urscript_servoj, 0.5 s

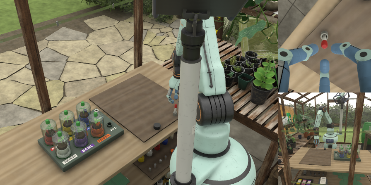R joints 33 31 126 6 20 -54, 326 -216 114, 0 0 -100, 97 25 0, 26, tips 0 -21 146, 18 11 147, -18 11 146. Torso joints 320. Base. Camera -423 753 1076, 58 -55 -60, -68 -73 1
servoj([0.5754, 0.5374, 2.1916, 0.1124, 0.3576, -0.9357])
rq_move(208)
set_thumb([0.000, -0.021, 0.146])
set_index([0.018, 0.011, 0.147])
set_middle([-0.018, 0.011, 0.146])
set_torso([0.320])
set_base([0.000, 0.000, 0.0000])

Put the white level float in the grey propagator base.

servoj([0.5721, 0.6031, 2.1861, 0.1268, 0.2966, -0.9489])
set_thumb([0.000, -0.020, 0.146])
set_index([0.018, 0.011, 0.146])
set_base([0.000, 0.000, -0.0001])
